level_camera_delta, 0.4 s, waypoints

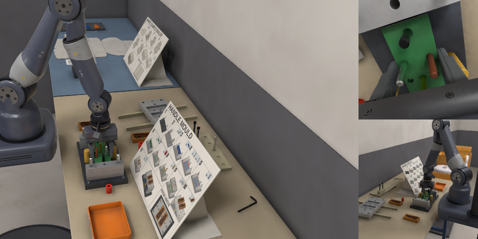R -225 843 1177, 0 100 0, -95 0 -32, 58. Base. Camera 899, 4 49 87, 100 -7 0

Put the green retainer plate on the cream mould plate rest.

R501424509500500500490 B500500500
